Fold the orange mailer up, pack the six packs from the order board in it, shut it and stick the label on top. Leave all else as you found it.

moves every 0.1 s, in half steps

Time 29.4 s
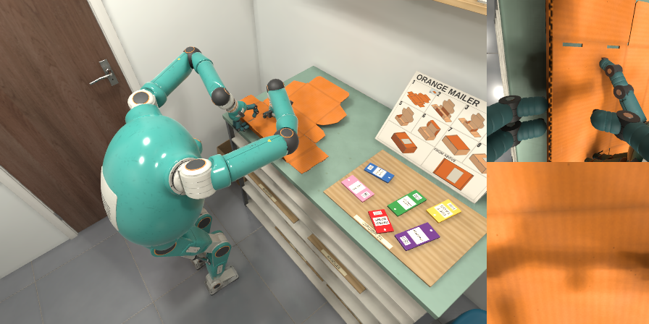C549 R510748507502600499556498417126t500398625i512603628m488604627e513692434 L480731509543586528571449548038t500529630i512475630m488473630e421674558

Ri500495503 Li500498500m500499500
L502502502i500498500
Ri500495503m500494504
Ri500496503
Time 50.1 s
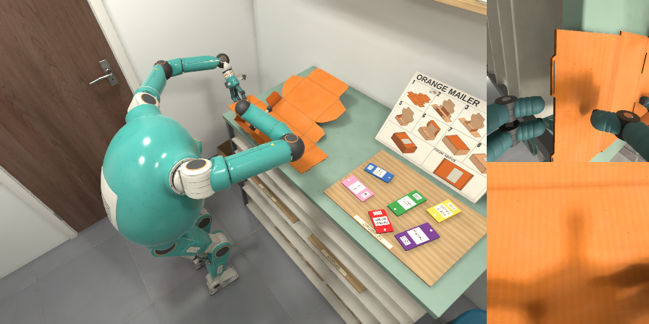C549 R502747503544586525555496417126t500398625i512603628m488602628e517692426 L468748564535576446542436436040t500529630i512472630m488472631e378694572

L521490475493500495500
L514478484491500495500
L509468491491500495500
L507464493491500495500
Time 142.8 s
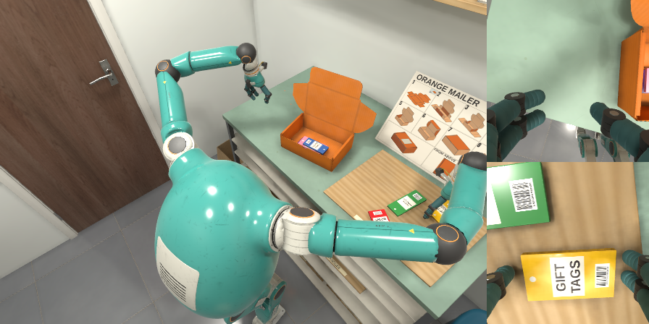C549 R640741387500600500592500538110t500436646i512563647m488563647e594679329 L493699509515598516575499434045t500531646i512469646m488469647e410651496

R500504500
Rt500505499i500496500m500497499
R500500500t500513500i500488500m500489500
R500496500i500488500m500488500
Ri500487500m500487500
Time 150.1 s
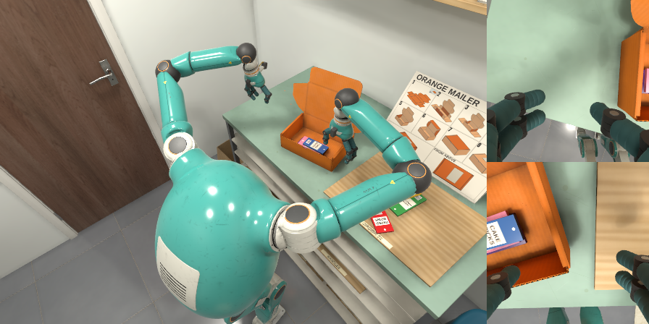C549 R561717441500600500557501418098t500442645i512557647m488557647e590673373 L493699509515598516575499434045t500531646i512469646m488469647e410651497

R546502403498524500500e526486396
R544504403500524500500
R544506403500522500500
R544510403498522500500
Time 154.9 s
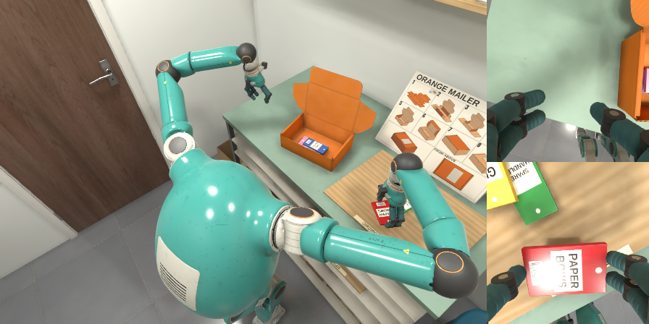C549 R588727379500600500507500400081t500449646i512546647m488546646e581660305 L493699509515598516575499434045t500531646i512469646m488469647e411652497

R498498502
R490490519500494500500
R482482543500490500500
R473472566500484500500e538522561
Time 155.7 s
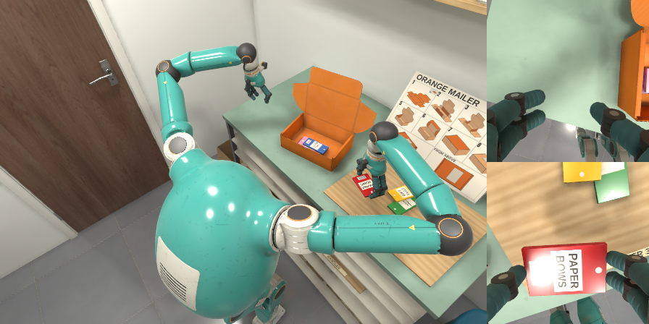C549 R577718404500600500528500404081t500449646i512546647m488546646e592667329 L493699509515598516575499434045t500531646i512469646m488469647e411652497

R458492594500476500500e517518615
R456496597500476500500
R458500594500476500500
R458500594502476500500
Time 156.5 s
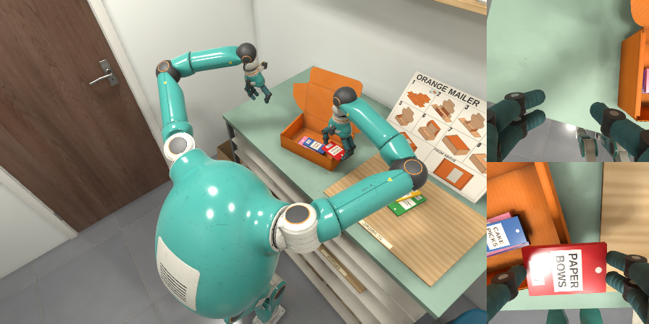C549 R560717446500600499560499420081t500449646i512546647m488546646e589673376 L493699509515598516575499434045t500531646i512469646m488469647e411652497

R458500594502476500500
R458500594502476500500
R460506590502478500500
R466528575502482500500
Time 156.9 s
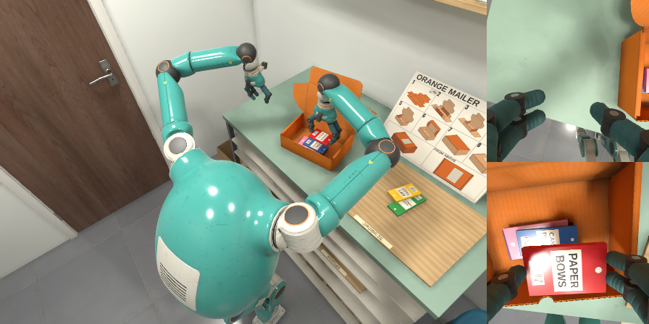C549 R552718463500600499571500430081t500449646i512546647m488546646e578674396 L493699509515598516575499434045t500531646i512469646m488469647e411652497

R475552554502486500500
R490568528
R497570510
R500558500
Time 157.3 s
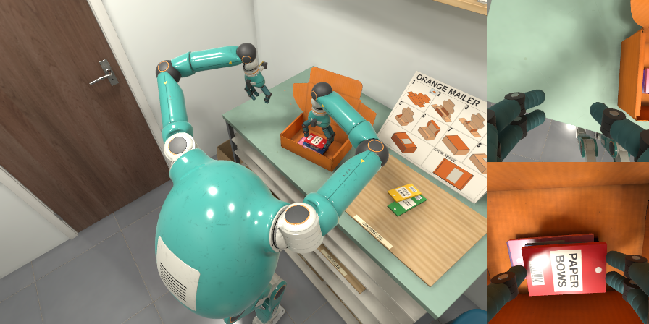C549 R549732471500600499576500435081t500449646i512546647m488546646e574680402 L493699509515598516575499434045t500531646i512469646m488469647e411652497

R500540498
R500520500
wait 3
Rt500505500i500496500m500496500
Rt500502500i500499500m500499500
Rt500499500i500501500m500501500
Rt500498500i500502500m500502500
Rt500497500i500503500m500503500
Rt500496500i500504500m500505500
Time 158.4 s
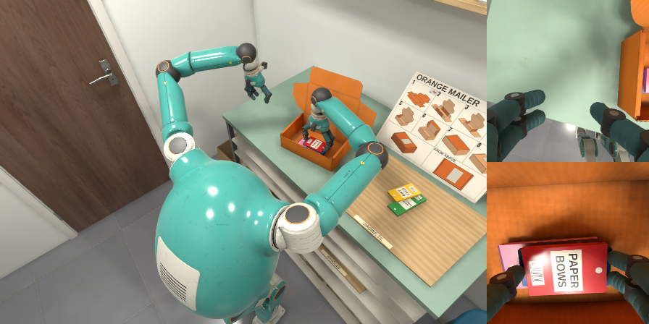C549 R549736471500600500575500434084t500447646i512548647m488548646e574683401 L493699509515598516575499434045t500531646i512469646m488469647e411652497

Rt500489500i500513500m500513500
Rt500489500i500514500m500514500
Rt500492500
Rt500497500
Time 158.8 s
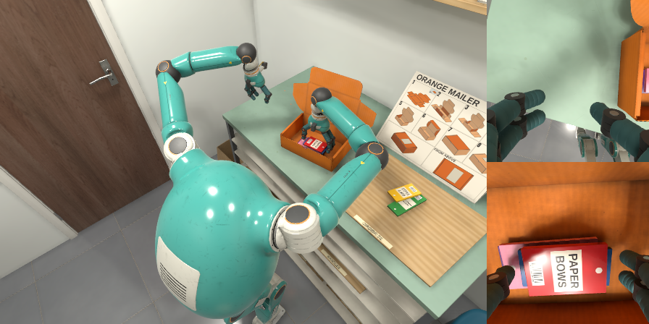C549 R549736471500600500575500434109t500435646i512561647m488562647e574683401 L493699509515598516575499434045t500531646i512469646m488469647e411652497

hold
Ri500501500
hold
Rt500501500
hold
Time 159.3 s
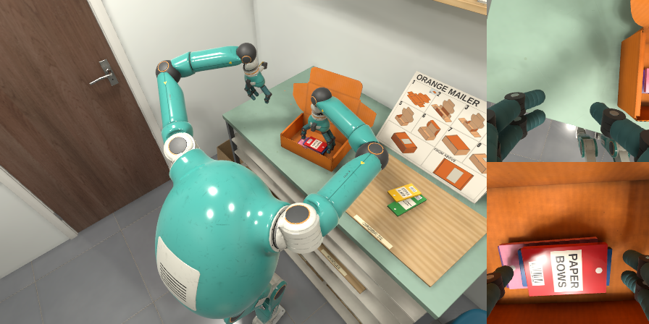C549 R549736471500600500575500434111t500435646i512563647m488563646e574683401 L493699509515598516575499434045t500531646i512469646m488469647e411652497

R500492500
R500480500
R502456500
R504434497500498500500
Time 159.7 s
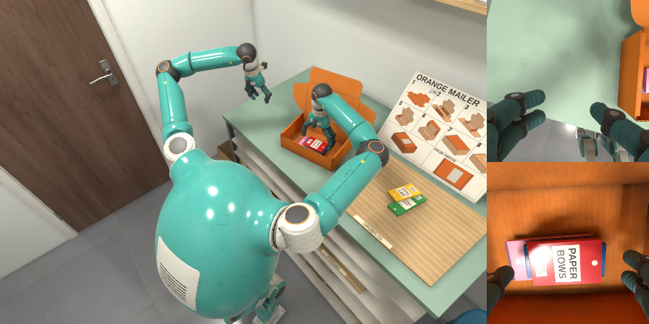C549 R549729471500600500576500434111t500436646i512563647m488563646e574681401 L493699509515598516575499434045t500531646i512469646m488469647e411652497

R518422481500492500500
R537430463500484500500
R559456444500476500500
R574484432500470500500
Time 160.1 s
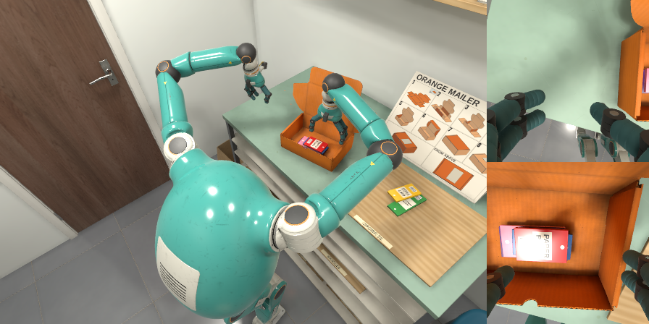C549 R556718464500600501582500443111t500436646i512563647m488563646e579674394 L493699509515598516575499434045t500531646i512469646m488469647e411652497

R579498425500468500500
R578500423500468500500
R577502425498466500500
R577502425498466500500e531494417
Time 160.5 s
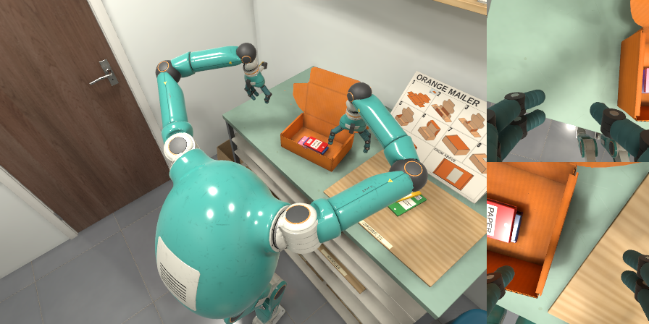C549 R575718445500600500595500468111t500436646i512563647m488563646e589675376 L493699509515598516575499434045t500531646i512469646m488469647e411652497

R579502425500468498500
R579504425500468498500
R577508425500468500500
R577510425500468500500
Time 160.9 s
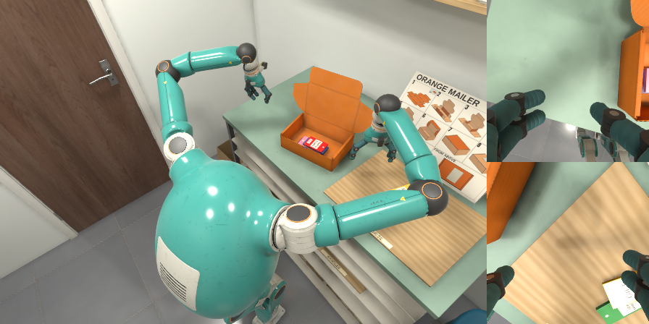C549 R591719429500600501600500491111t500436646i512563647m488563646e594674358 L493699509515598516575499434045t500531646i512469646m488469647e410652497

R577516425500468500500
R577522427500468500500
R577524427500468498500
R572526432500470498500
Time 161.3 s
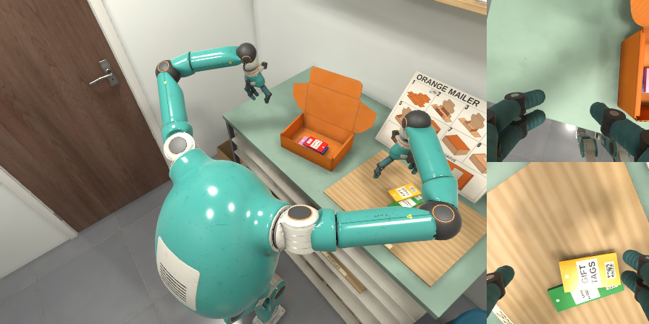C549 R606722415500600501599500512111t500436646i512563647m488563646e595675342 L493699509515598516575499434045t500531646i512469646m488469647e410652497

R559522442498474498500
R543516458498482500500
R523508479500490500500
R509502493
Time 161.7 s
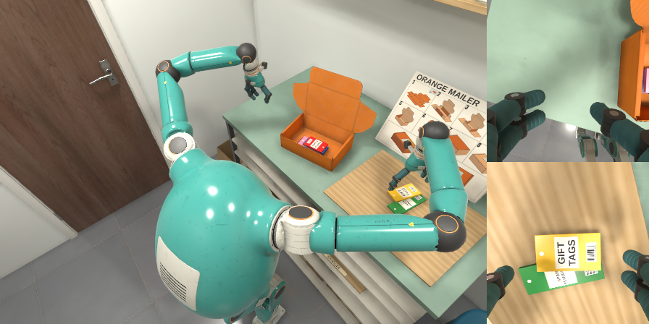C549 R615726405500600500596500526111t500436646i512563647m488563646e594675334 L493699509515598516575499434045t500531646i512469646m488469647e411652497

hold
hold
R498522502
R499544504
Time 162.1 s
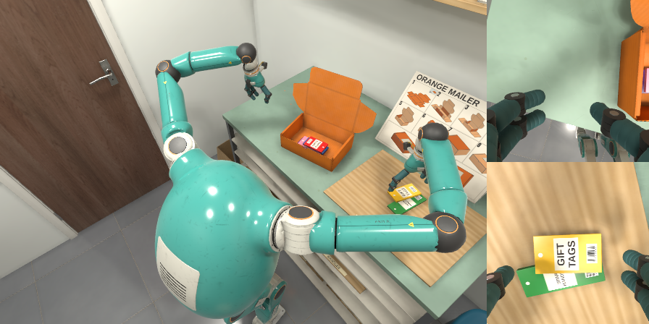C549 R615729405500600500597500526111t500436646i512563647m488563646e594675334 L493699509515598516575499434045t500531646i512469646m488469647e411652497

R499558504e503514504
R499556504e503514504
R498548502e500512498
R500536500
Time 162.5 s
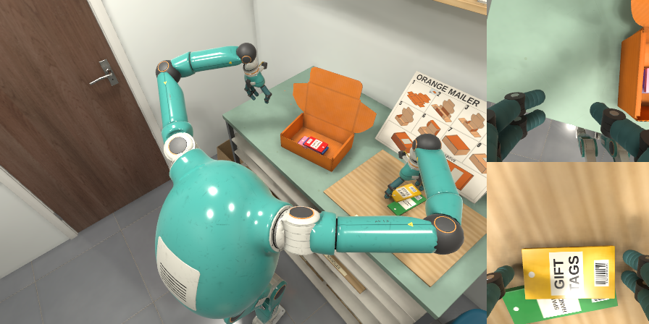C549 R615740406500600500596500526111t500436646i512563647m488563646e595679335 L493699509515598516575499434045t500531646i512469646m488469647e411652497

R500518500
hold
R500506500
Rt500499500
Rt500504500i500496500m500495500
R500502500t500512500i500488500m500487500
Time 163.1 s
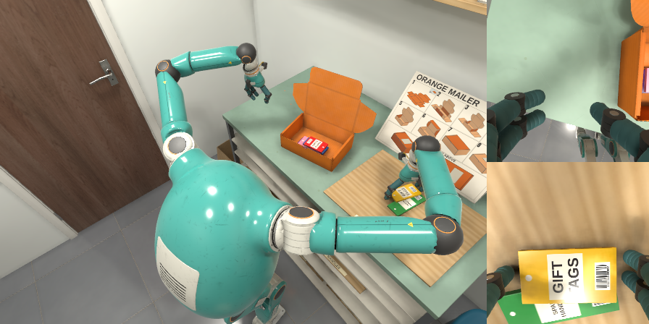C549 R615741406500600500597500526111t500436645i512563646m488563646e595679335 L493699509515598516575499434045t500531646i512469646m488469647e411651496

R500500500
Rt500511500i500487500m500486500
Rt500507500i500487500m500486500
Rt500495501i500499501m500498501
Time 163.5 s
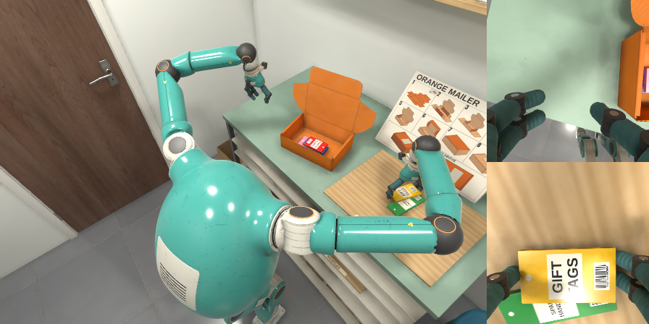C549 R615741406500600500597500526091t500444645i512553646m488552646e595679335 L493699509515598516575499434045t500531646i512469646m488469647e411651496

Rt500499501i500498501m500497501
Rt500502501
Rt500506500i500494500m500493500
R498506500i500493500m500492500
R498508500t500505500
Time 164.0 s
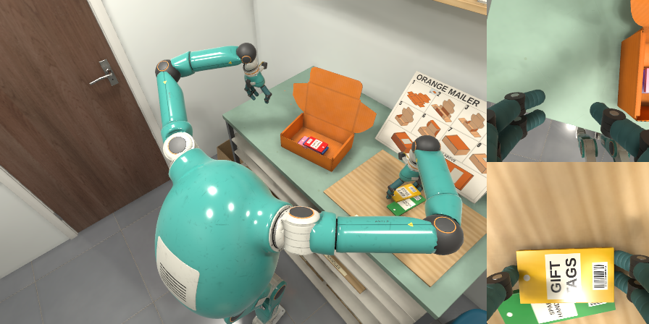C549 R615741406501600500597499526092t500443646i512552647m488551646e595679334 L493699509515598516575499434045t500531646i512469646m488469647e410651496

R498506498i500493500
R498502498t500506501m500492501
R498494498
R498484498
R498464500
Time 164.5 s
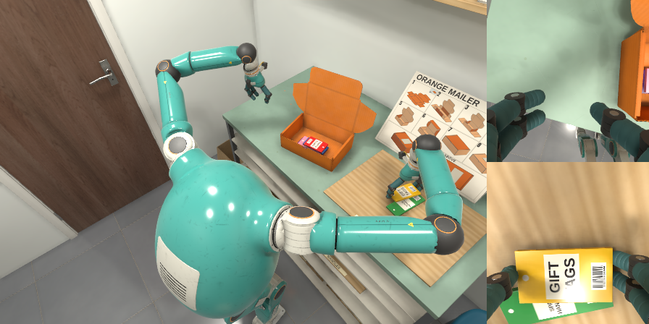C549 R615740406500600500596500526091t500442646i512550646m488550647e595679334 L493699509515598516575499434045t500531646i512469646m488469647e411651497

R500446500
R500442500
R500450500
R500470500
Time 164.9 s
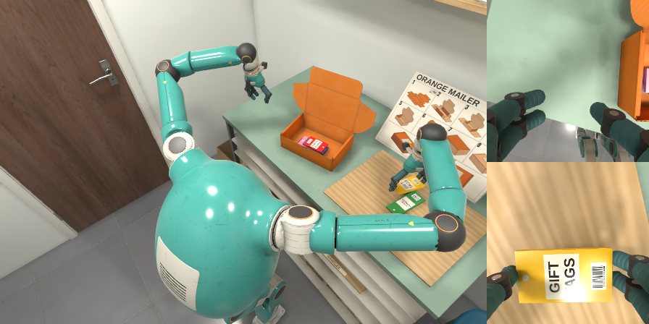C549 R615728406500600500597500526091t500442646i512550646m488549647e594675335 L493699509515598516575499434045t500531646i512469646m488469647e410651496

hold
hold
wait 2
R484488516500506500500
R466474533500514500500
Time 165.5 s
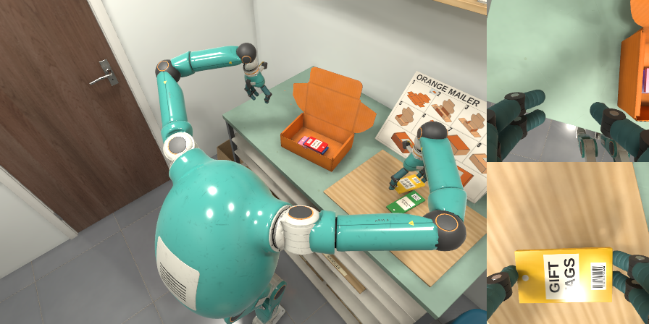C549 R615727406500600500597500525091t500442646i512550646m488549647e594675336 L493699509515598516575499434045t500531646i512469646m488469647e411651496

R448464551500522500500
R436460561498528500500
R428466568498530500500
R425478573500530500500
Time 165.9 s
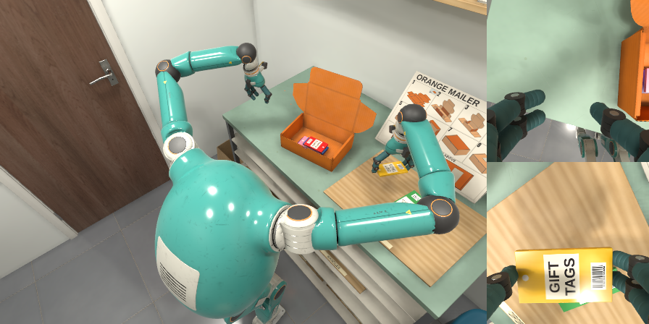C549 R601719420500600499600500506091t500442646i512550646m488549647e595674347 L493699509515598516575499434045t500531646i512469646m488469647e411651496

R423490573500532500500
R425498573500532500500e492498574
R423502575500532502500
R423500575500532502500
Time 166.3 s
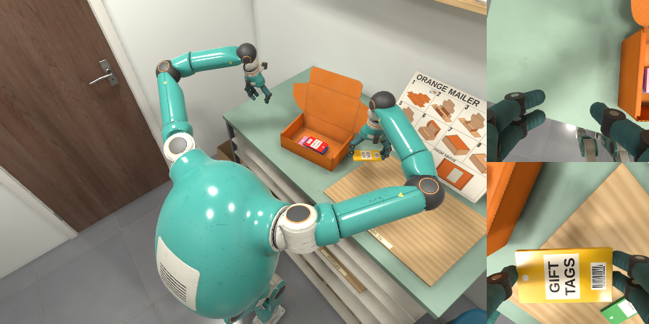C549 R585718436500600499598500482091t500442646i512550646m488549647e593674364 L493699509515598516575499434045t500531646i512469646m488469647e411652497

R423498575502532500500
R423500573500532500500
R423500573500532502500
R423500575500532502500
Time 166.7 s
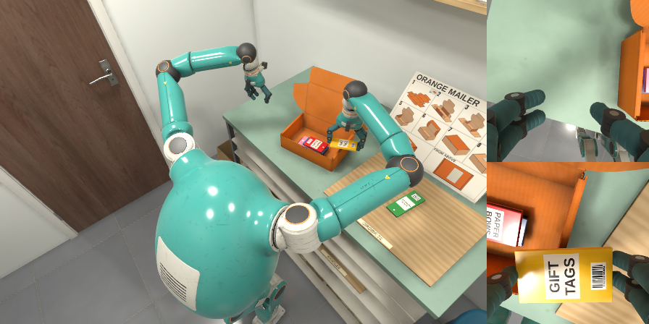C549 R568717452500600499591500459091t500442646i512550646m488549647e587674382 L493699509515598516575499434045t500531646i512469646m488469647e411652497

R423502575500532500500
R425504573500532500500
R432518564502530500500
R444538552502524500500
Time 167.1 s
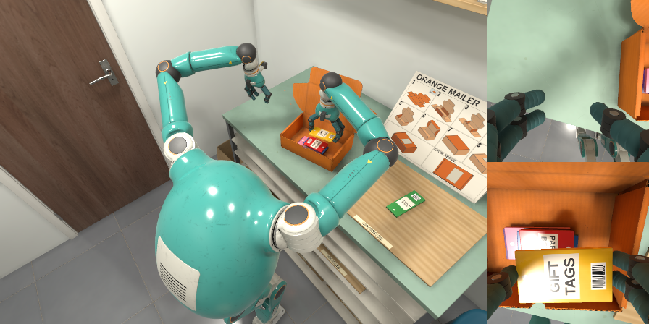C549 R553719467500600500579500439091t500442646i512550646m488549647e576674398 L493699509515598516575499434045t500531646i512469646m488469647e411652497

R470558530500512500500
R489568512500504500500
R500560500
R502544500502500500500
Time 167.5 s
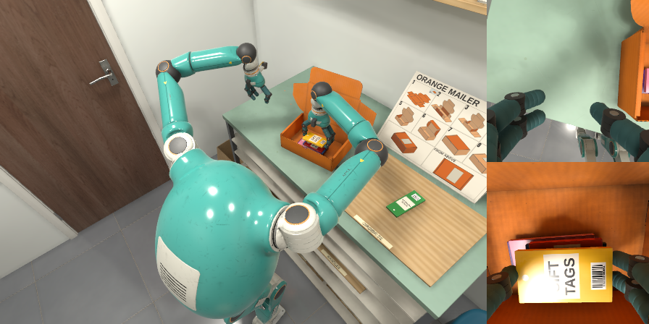C549 R549732471500600499576499434091t500442646i512550646m488549647e573681402 L493699509515598516575499434045t500531646i512469646m488469647e411652497

R500522500
hold
hold
Rt500505501i500496501m500496500
Rt500502500i500499500m500499500
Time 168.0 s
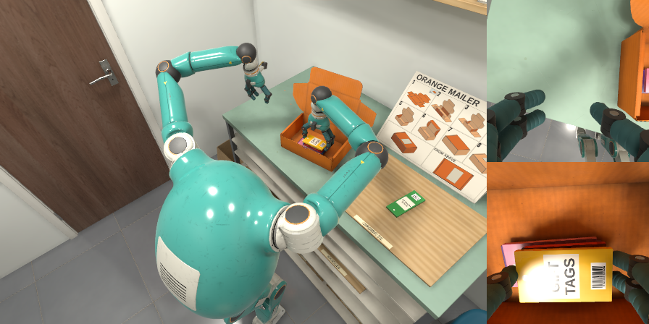C549 R549735471500600500576500435091t500442646i512550646m488549647e574682401 L493699509515598516575499434045t500531646i512469646m488469647e411652497

Rt500499500i500501500m500501500
Rt500498500i500502500m500502500
Rt500497500i500503500m500503500
Rt500496500i500504500m500504500
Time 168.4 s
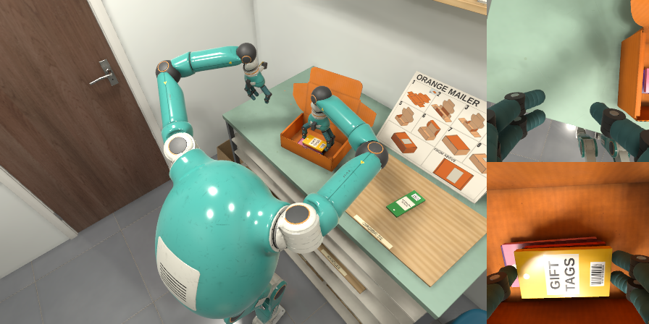C549 R549735471500600500576500435097t500439645i512552646m488552647e574682401 L493699509515598516575499434045t500531646i512469646m488469647e411652497

Rt500491500i500514500m500513500
Rt500486499i500520500m500521500
Rt500483496i500524496m500524496
Rt500489497
